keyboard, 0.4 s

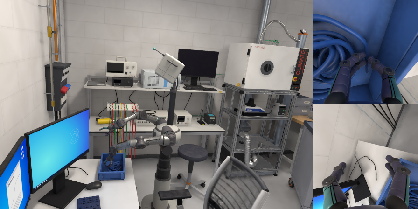R -395 726 1687, -83 56 9, 52 69 51, 70, tips 0 -41 96, 8 40 97, -8 40 97. L -333 976 1572, -31 95 0, -92 -30 -24, 2, tips 0 9 97, 8 -6 98, -8 -3 96. Camera 1756, 2 26 97, 100 -8 0

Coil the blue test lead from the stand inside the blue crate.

L> z22 thumb 0 13 2 index 0 -11 1 middle 0 -14 1
